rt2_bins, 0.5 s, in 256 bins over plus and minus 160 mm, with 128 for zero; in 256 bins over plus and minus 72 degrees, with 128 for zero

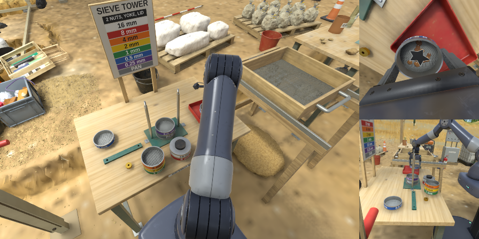R 499 -397 78, -1 1 -100, 85 -53 -1, 102. Base. Camera 7 110 779, 55 -35 -76, -54 -84 0

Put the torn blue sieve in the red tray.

0 141 107 124 128 128 128 42 128 128 128
